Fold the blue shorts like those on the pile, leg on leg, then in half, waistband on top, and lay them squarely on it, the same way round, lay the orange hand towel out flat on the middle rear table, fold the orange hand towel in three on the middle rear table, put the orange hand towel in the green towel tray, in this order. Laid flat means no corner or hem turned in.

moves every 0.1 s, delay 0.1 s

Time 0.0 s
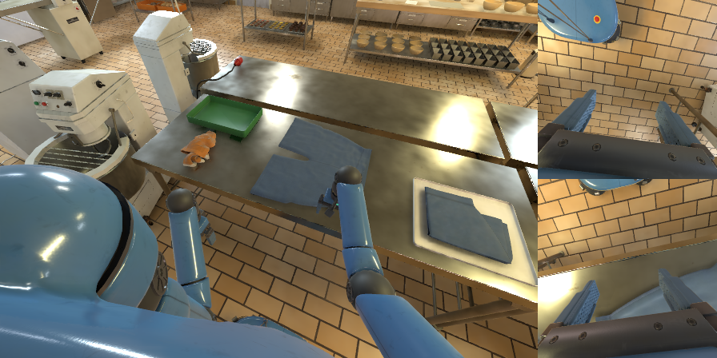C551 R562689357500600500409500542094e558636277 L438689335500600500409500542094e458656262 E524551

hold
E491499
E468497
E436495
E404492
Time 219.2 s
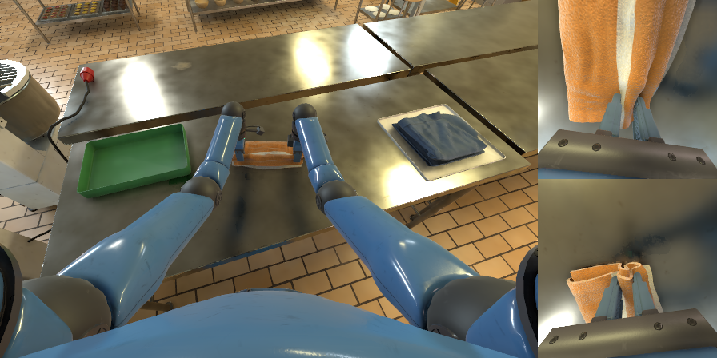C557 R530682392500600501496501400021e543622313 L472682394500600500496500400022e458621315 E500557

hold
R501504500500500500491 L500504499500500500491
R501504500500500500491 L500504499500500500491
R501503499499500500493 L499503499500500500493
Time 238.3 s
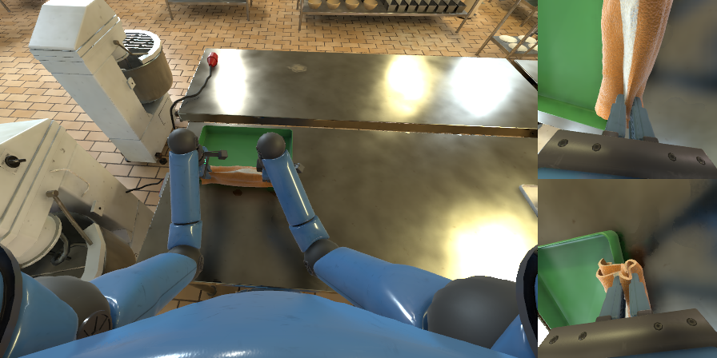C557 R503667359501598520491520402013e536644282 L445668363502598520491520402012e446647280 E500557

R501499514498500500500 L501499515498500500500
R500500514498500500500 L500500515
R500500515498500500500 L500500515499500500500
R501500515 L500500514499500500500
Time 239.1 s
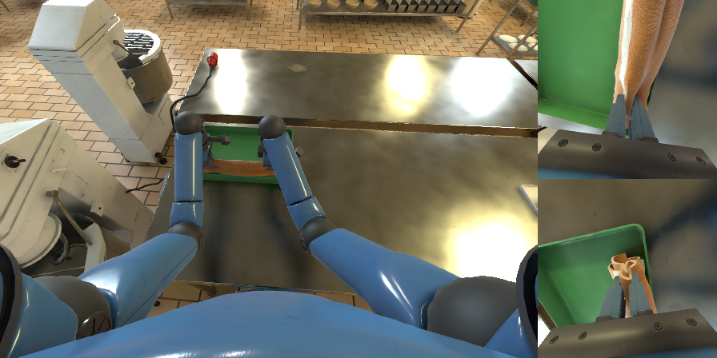C557 R504667372501599515491515402013e533637293 L445667376502599516491516402012e446641292 E500557

R502485515499500500500 L501485515
R501484515 L501484516499500501500
R501485517 L501485517
R501489518499500501500 L501489518499500500500
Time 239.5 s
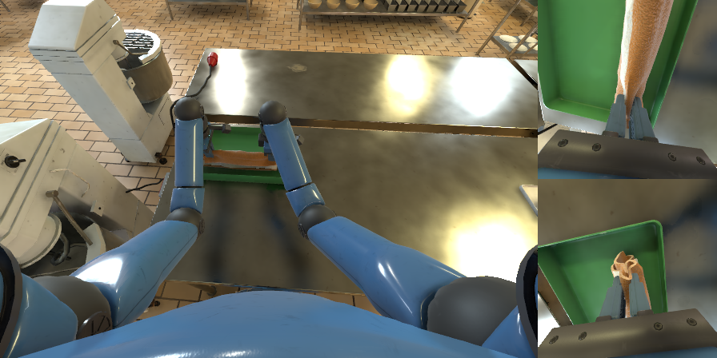C557 R504661379501599514491514401013e532632300 L446661383501599514491514401012e446636300 E500557

R502492518 L502492518
R502494519499500500500 L502493519498500500500
R501494520498500500500 L502494520
R501495521 L501496521499500500500
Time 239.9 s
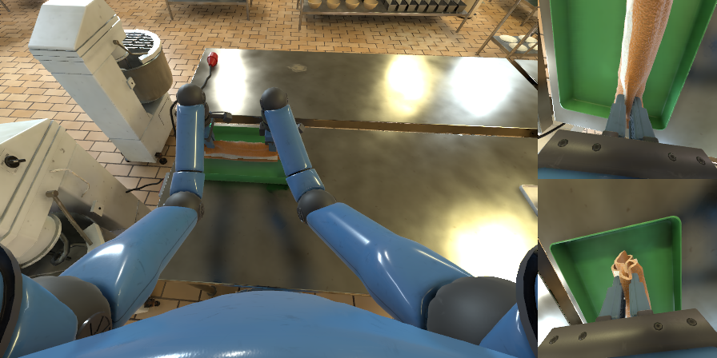C557 R505658387501599513491513401013e531625308 L446657392501599512491512401012e446629308 E500557

R502497520499500500500 L501497520499500500500
R501498512 L501498512499500500500
hold
R500499499
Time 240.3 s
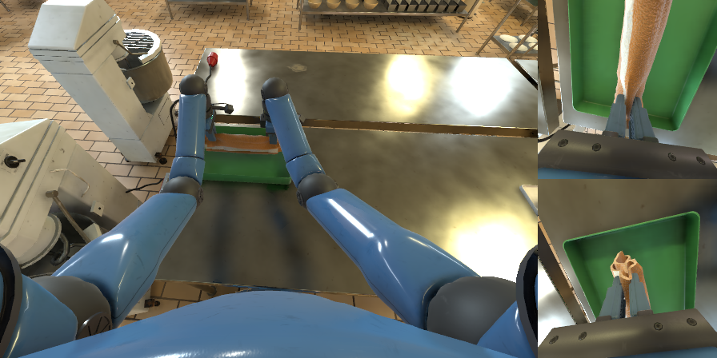C557 R506657394501599511491511401013e531617314 L447657398501599511491511401012e446621315 E500557

L500498498
R500499499499500500500
L500500500499500500500
L500500500
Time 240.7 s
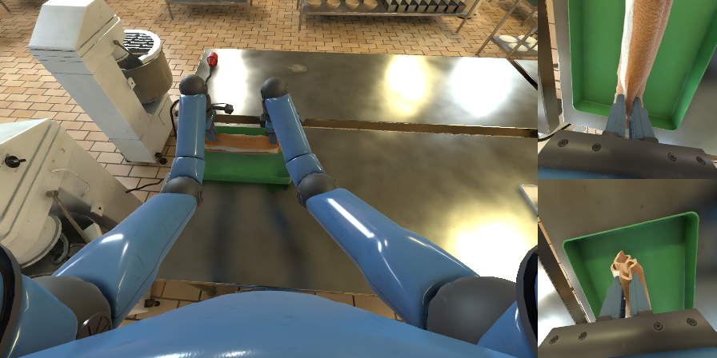C557 R506656394501599511491511401013e531617315 L447657398501599511491511401012e446621315 E500557

hold
hold
hold
hold
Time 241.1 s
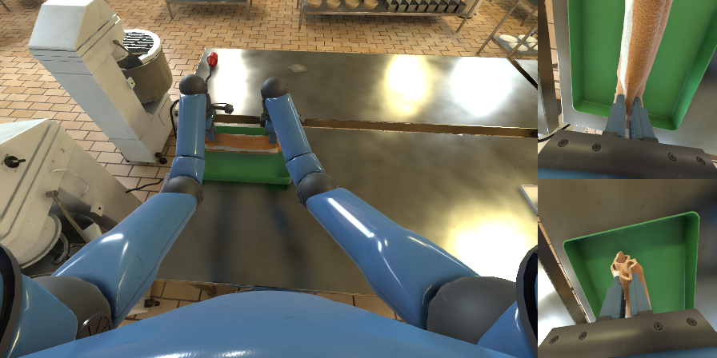C557 R506656394501599511491511401013e530616314 L447657398501599511491511401012e446621315 E500557

hold
hold
hold
hold
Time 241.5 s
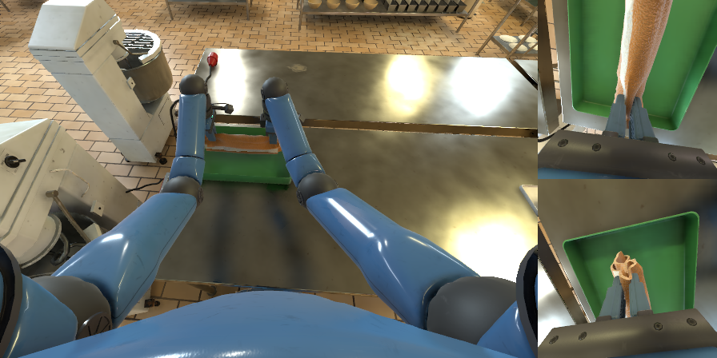C557 R506656394501599511491511401013e531616314 L447657398501599511491511401012e446621315 E500557

hold
hold
R502500516504500500500 L501500516504500500500
R503500532507500499500 L503500532507500500500
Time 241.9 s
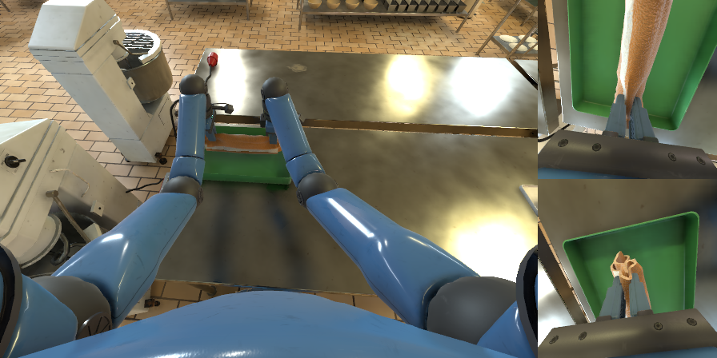C557 R506657395501599511491511401013e531616315 L447657399501599512491512401012e446621315 E500557

R503500535508500499500 L503500535507500500500
R503501531508500500500 L503501531507500499500
R503501525506500500500 L502501525507500499500
R502500518505500500500 L501500518506500500500
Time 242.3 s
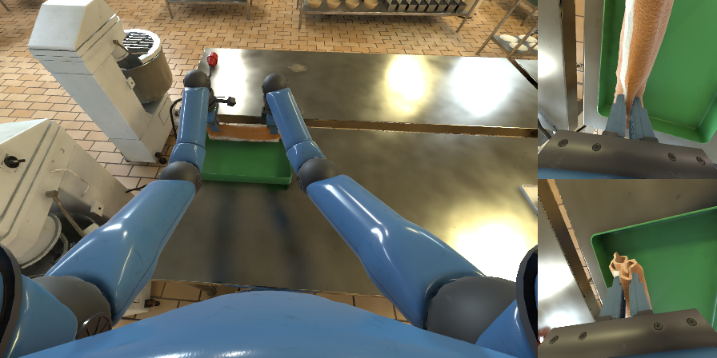C557 R507657409501598522491522403013e530609319 L448657413502598521492521403012e447613321 E500557

R501500511 L501500511
R500502505502500500500 L501502505502500500500
R500509501 L500509501
R500516498500500500500 L499515498500500500500
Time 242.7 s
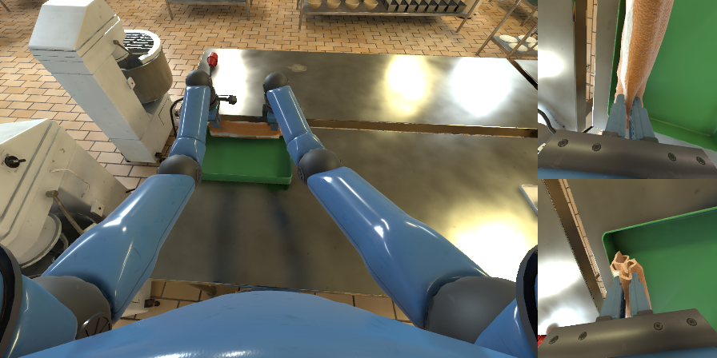C557 R507658414501597525491525404013e530604323 L449658418502597525491525404012e447610323 E500557

R499516495498500500500 L499515495498500500500
R499513492498500500500 L499514492498500500500
R499511486497500500500 L499512486497500500500
R498510481495500500500 L499510482496500500500
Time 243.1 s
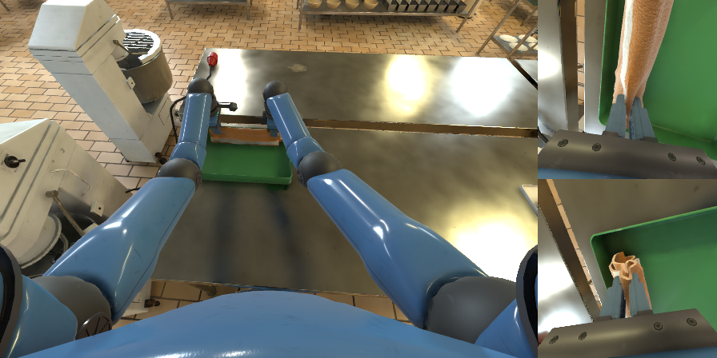C557 R507665411502597522491522403013e530605321 L448665415502597522491522403012e447612322 E500557

R498508480495500500500 L498507480495500501500
R499506480495500500500 L498507479495500501500
R499505479495500501500 L499506479495500500500
R498504480496500501500 L498504480495500500500
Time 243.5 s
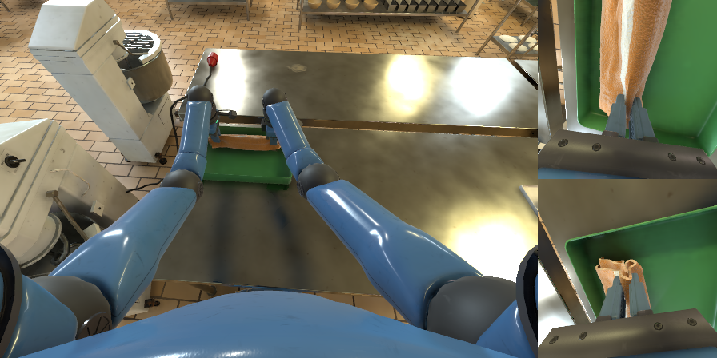C557 R506669402501599516491516402013e530612318 L448669406501599516491516402012e447618318 E500557

R499504484496499500500 L498503484496500500500
R499504490 L499504490497500500500
R500506496498500500500 L500506497
R501508502498500500500 L500507502498500500500
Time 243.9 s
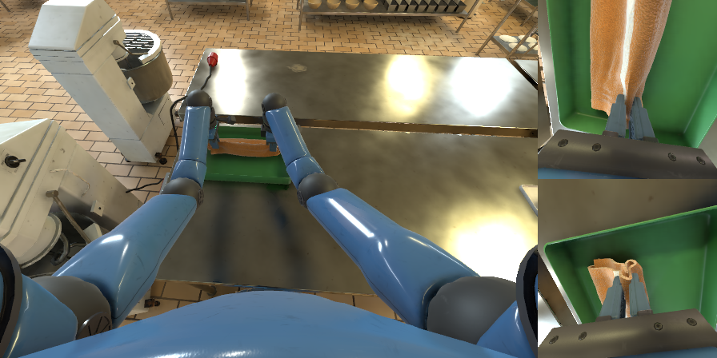C557 R506671397501599511492511401013e531617315 L447671401501599511491511401012e446622315 E500557

R501508506498500500500 L501508505498500500500
R501508506 L501508506
R501507506 L501508505499500501500
R500507505 L500506505
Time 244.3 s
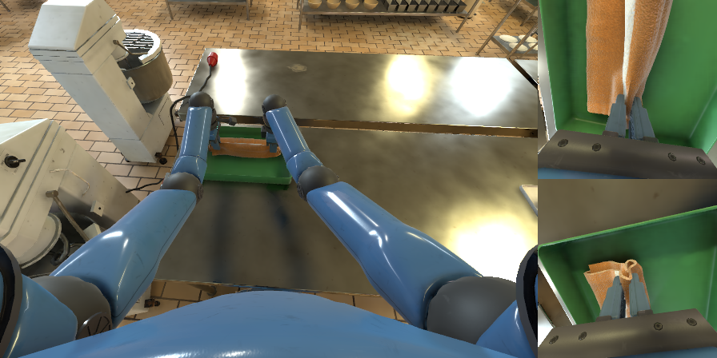C557 R506675399501600509492509401013e531613317 L447675402501600509491509401012e447619317 E500557

R500506505 L501506505500500500500
R501506504 L501507504
R501504503 L500505502
R500502501
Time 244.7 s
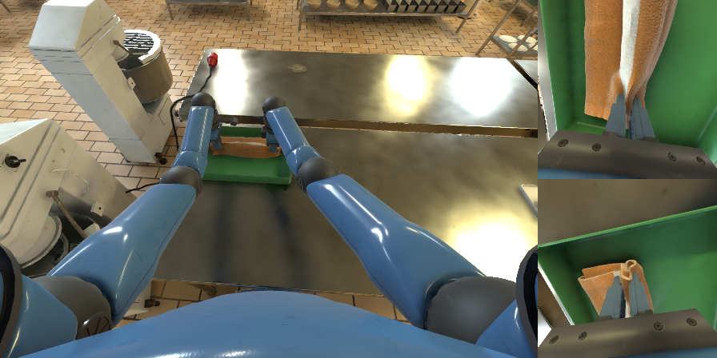C557 R506677401501600509492509401013e530608320 L448677405501600509491510401012e447616320 E500557

hold
L499503499
hold
hold
R500496499e500494501 L499497499e500496500
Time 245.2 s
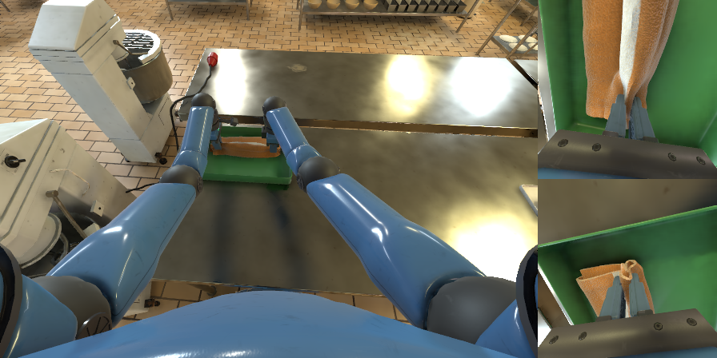C557 R506678401501600509492509401013e530608320 L448677405501600509491509401012e447615320 E500557

R500488500e500487501 L499489499e500489500
R500480500e500481501 L499481499e500483500
R500475499e501480500 L500475499e500480500
R500474499e501480500 L500474499e500479500
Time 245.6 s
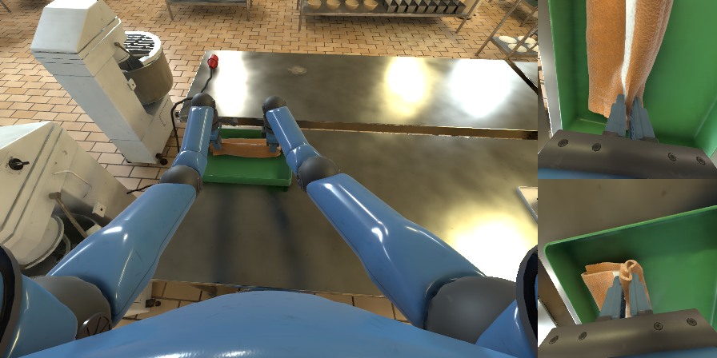C557 R506677401501600509492509401013e530608320 L447677405501600509491509401012e447616319 E500557

R500477499e500480500 L501478499e500479500
R500480499e500479500 L501480500e500479500
R500480500e500479500 L500479500e500479500
R500480500e500479501 L500479500e500480500
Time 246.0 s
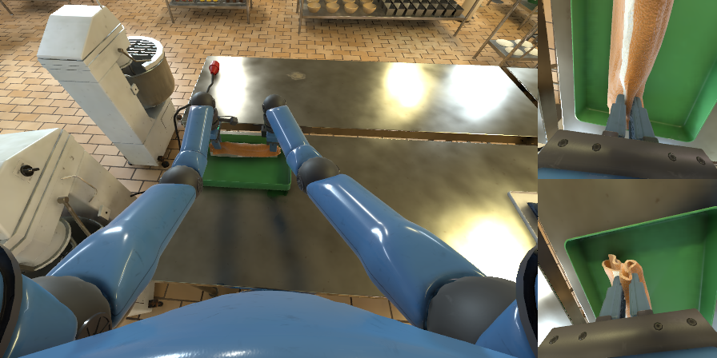C557 R506676401501600509492509401013e530608320 L448676405501600509491509401012e447616320 E500557

R500480499e500479501 L500481500e500480500
R501484499e500478501 L500485499e500479500
Re500484501 L500491499e500486500
hold
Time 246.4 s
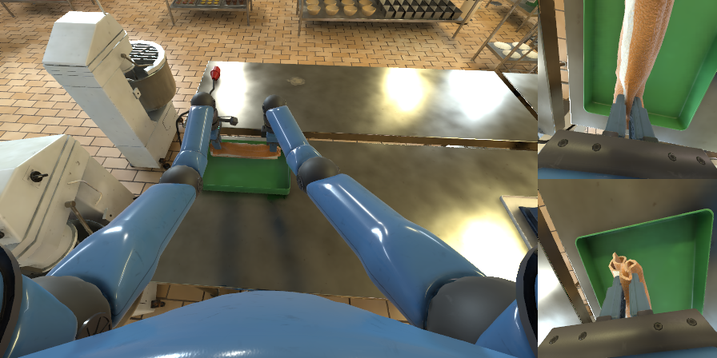C557 R506677401501600509492509401013e530608320 L448677405501600509491509401012e447616320 E500557

R500500500 L500500500
hold
hold
hold
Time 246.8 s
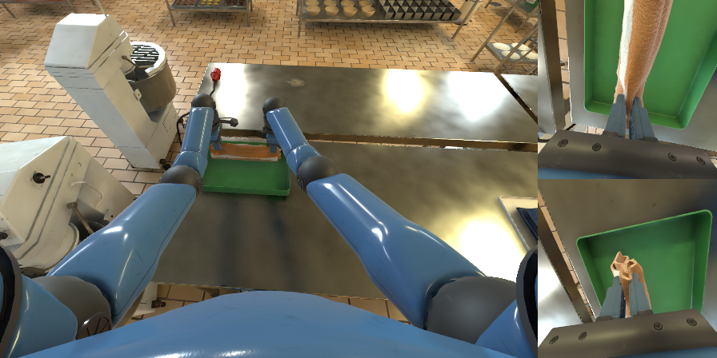C557 R506678401501600509492509401013e530608320 L448678405501600509491509401012e447616319 E500557

hold
hold
hold
hold
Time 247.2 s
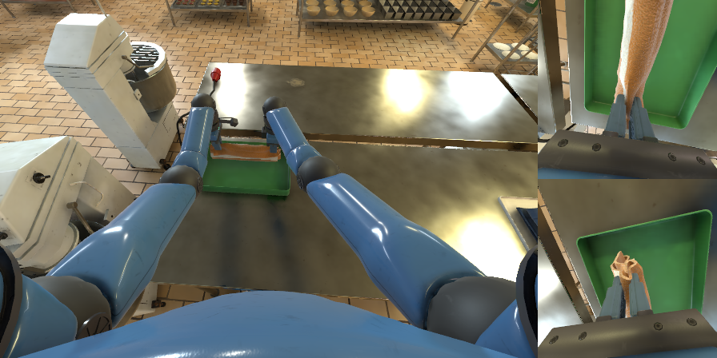C557 R506678401501600509492509401013e530608320 L448678405501600509491509401012e447616320 E500557

R499500490501500500500 L499500490501500500500
R498500479502500500500 L498500479502500500500
R498500471502500500500 L498499472503500500500
R498498468502500500500 L498498469503500500500
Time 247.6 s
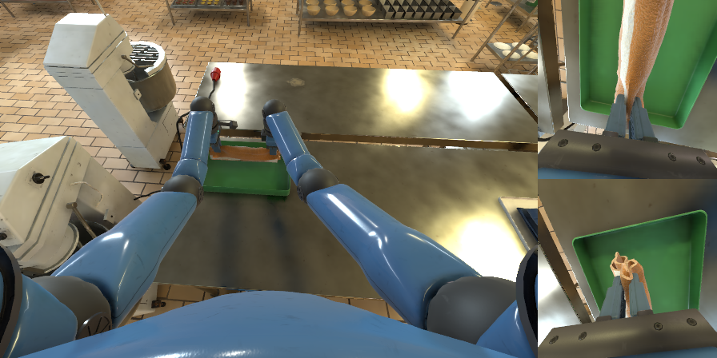C558 R506678396501599511491511401013e531617314 L447678400501599510491511401012e447622313 E500557

R498499467503500500500 L497499467502500500500
R498500468503500499500 L497500468502500500500
R498501469502500499500 L498501469503500500500
R497501469502500500500 L498501469
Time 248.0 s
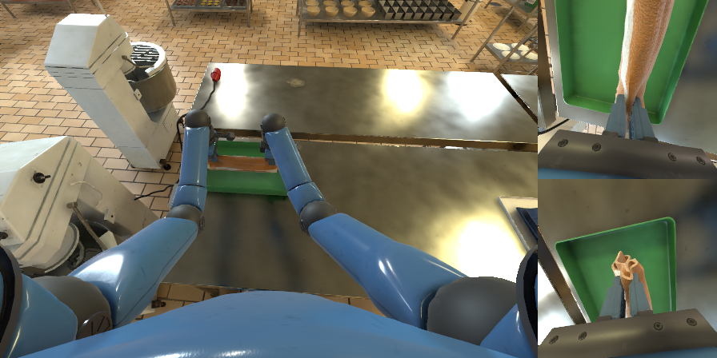C557 R505678383501599515491515402013e533632301 L446678387501599515491515401012e446636300 E500557

R497500468502500500500 L497500468502500499500
R498500468 L497500468
R498500468501500500500 L497500468501500500500
R497500468501500500500 L498500468501500500500
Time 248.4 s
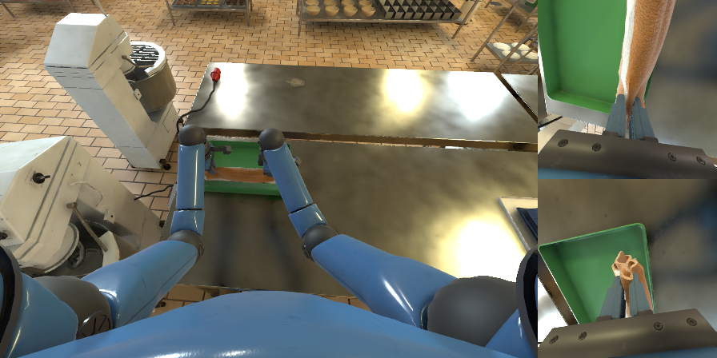C557 R503678369501598518491518402013e535641288 L445678373502598518491518402012e446644286 E500557

R497501469 L498501469
R498501469 L498501469
R498503468 L498503469
R498506468 L498506468
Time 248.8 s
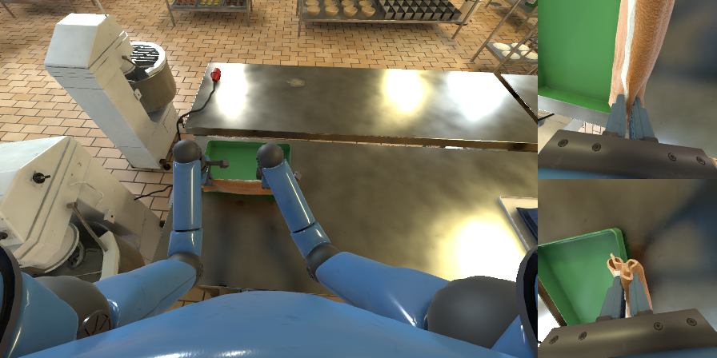C557 R502678355501598519491519402013e537646277 L444678359502598519491519402012e446650273 E500557

R498508468 L497508467
R498509468 L497510468
R498511468 L498511469
R498512469 L498511469
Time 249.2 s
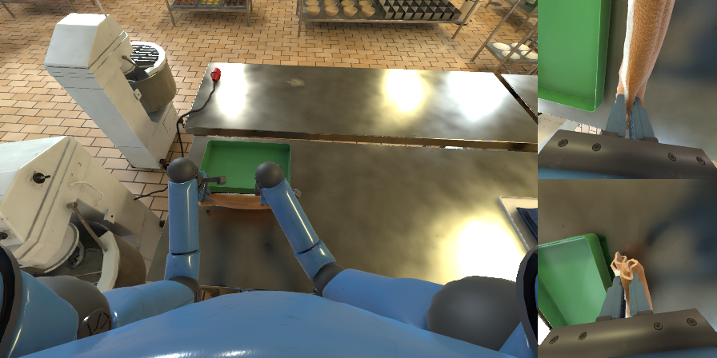C557 R501682341501598519491519402013e541650266 L443682345502598519491519402012e446653259 E500557

R498511470 L498511470
R498511470 L498511470
R498511469498500500500 L498511469499500501500
R498511468497500500500 L498511468497500501500
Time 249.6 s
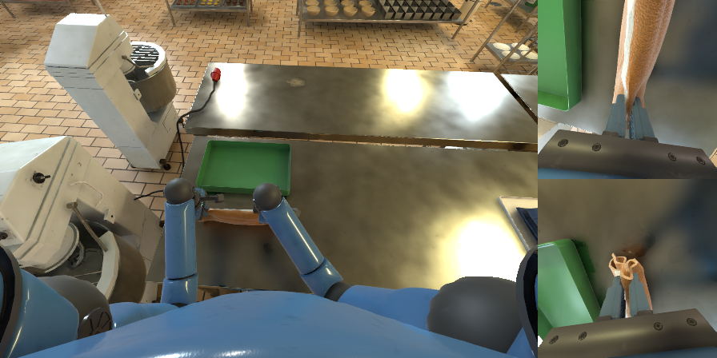C557 R500687327501598519491519402013e546653256 L442687331502598519491519402012e447654245 E500557

R498510472496500500500 L498511472496500500500
R498511480496500500500 L498510480496499500500
R499511489496500501500 L499511489496500500500
R500511496496500501500 L500512496495500500500
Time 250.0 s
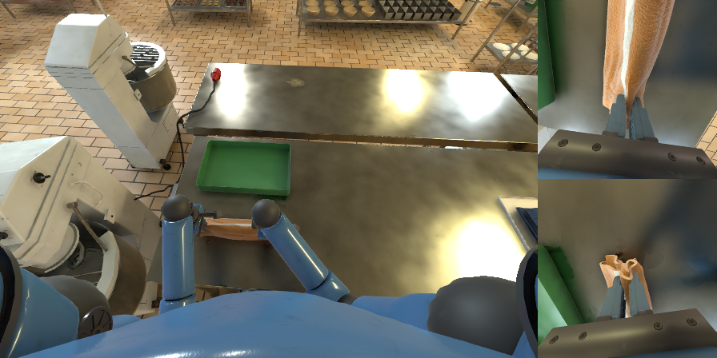C557 R499692316501599514491514401013e550654250 L441692320501599514492514401012e448653235 E500557

R500511501495500500500 L500511501496500500500
R500510503496500500500 L500509503496500501500
R501508505497500500500 L500508505496500501500
R501506510497500500500 L501506510497500500500
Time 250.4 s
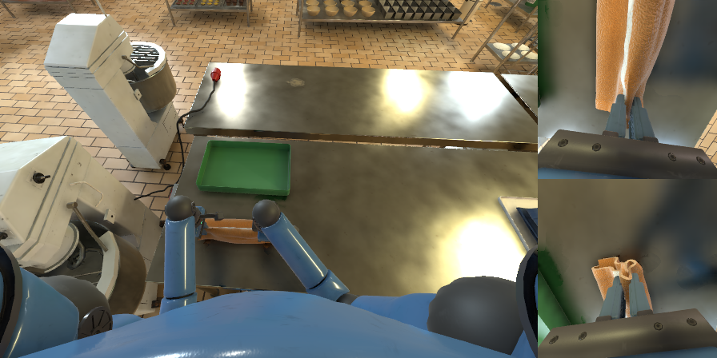C557 R499697315501600508491508401013e550654251 L441696319501600508491508401012e448654236 E500557

R501506513 L501506512498500500500
R501507513498500500500 L501507513498500500500
R501508511497500501500 L501509512497500500500
R501511508496500501500 L501511509496500500500
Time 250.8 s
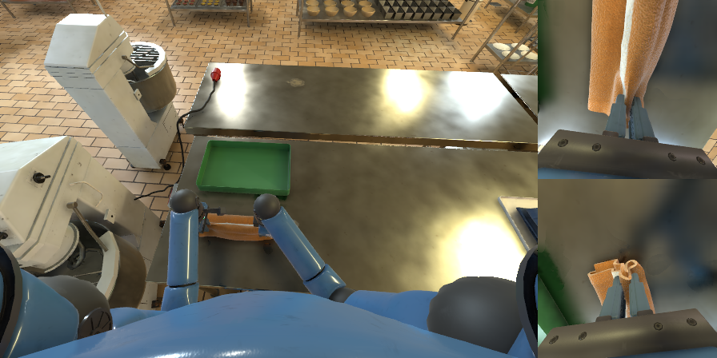C557 R500700320500600504491504401013e547653255 L441700324501600504491504400012e447654243 E500557

R501511506497500500500 L501510505
L500505502
hold
hold
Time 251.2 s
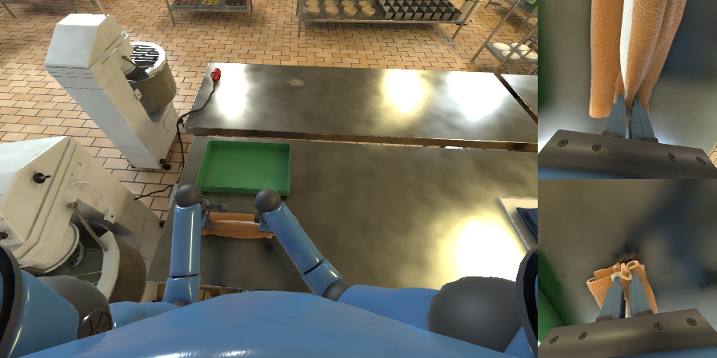C557 R500703323499600500491500400013e546653258 L441703327501600501491501400012e446654247 E500557

L500503501
R501500499 L500501500499500500500
R500495496 L499496496
R500493492 L499494492
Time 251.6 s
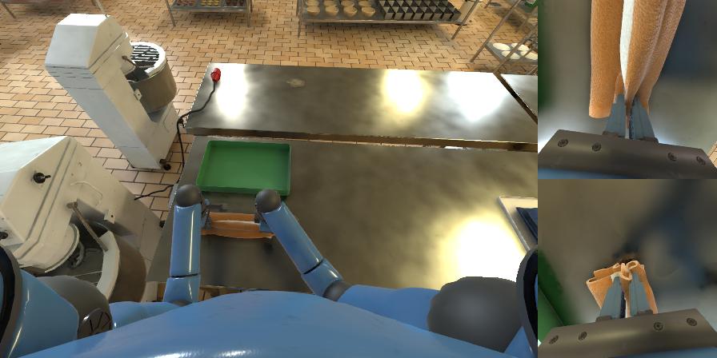C557 R500703323499600501491500400013e546653258 L441702327501600500491500400012e447654248 E500557

R499496486 L499497486
R499500482 L498500482
R499503482 L498504482
R499506485 L499507485
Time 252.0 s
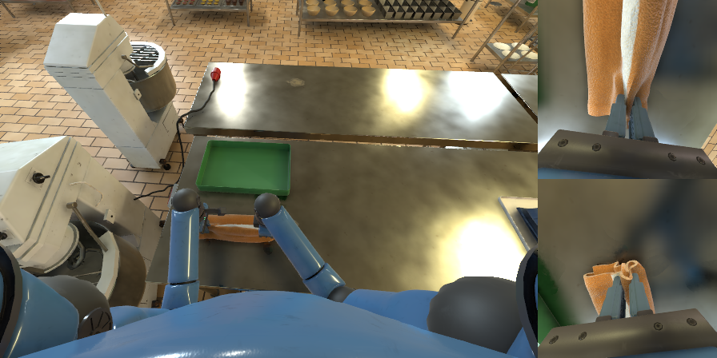C557 R500701317500600501491501400013e548653254 L441701321501600500491500400012e447654242 E500557

R499509491 L499509491
R500509496 L499509496
R500506499
hold
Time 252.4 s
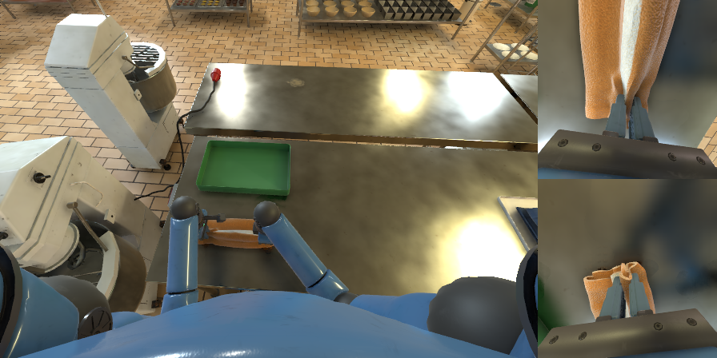C557 R499704314499600501491501400013e549654252 L440703318501600501491501400012e447654238 E500557

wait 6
R500503499 L499504499
R500502500499500499510 L499503499499500500510
hold
R500503500499500500508
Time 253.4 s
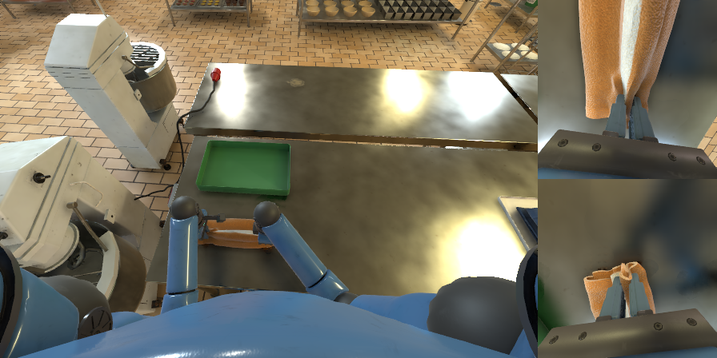C557 R499703313500600501491501400013e549654251 L440703318501600501491501400012e447654238 E500557

R500503501 L500504500
R500502501500500500507 L500504500499500501518
R500502501 L500503501
R500502502500500499515 L500503502500500500508
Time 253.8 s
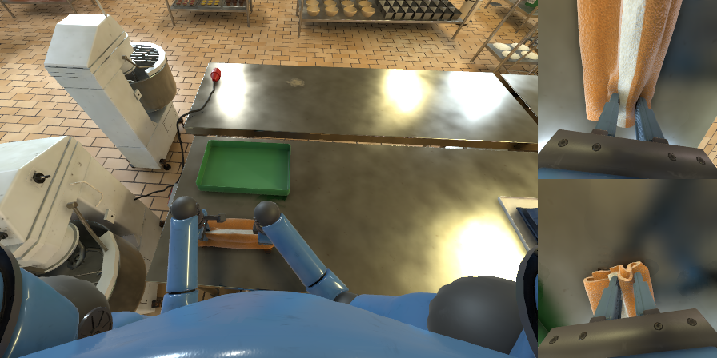C557 R499704313499600501491501400023e549654251 L441704317500600500491500400030e447654238 E500557

R500503502
R500502502499500500508 L499502502500500500508
R500502502 L500502502
R500502502500500500509 L500502503500500500509
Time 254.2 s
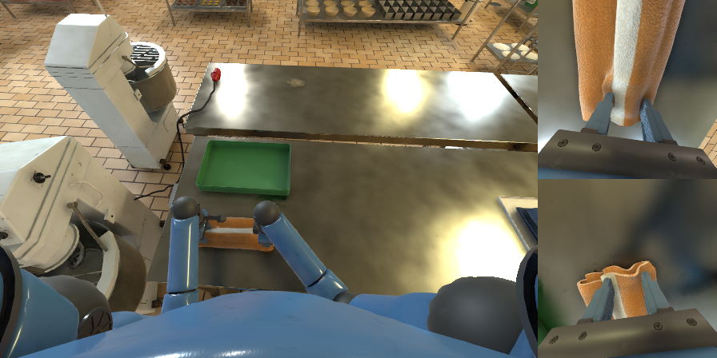C557 R499704314500600500491500400046e549654252 L440704318500600500491500400045e447654238 E500557

R501502502
R501503501500500500508 L500502502500500500508
R501503502 L500502502
L500502502
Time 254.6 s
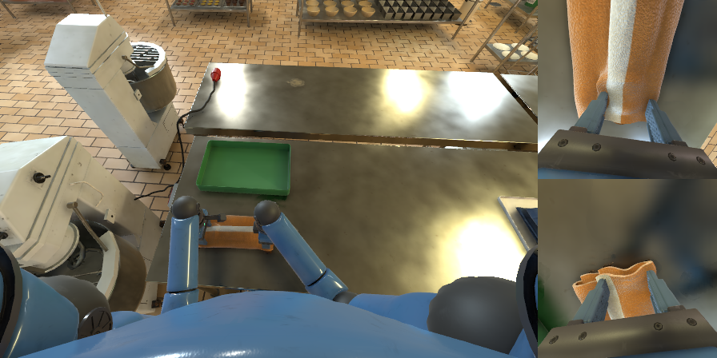C557 R499705314500600501491501400061e549654252 L441704318500600501491501400062e447654239 E500557

L500502502
hold
hold
R500498501 L500498502
R500494502 L500494502
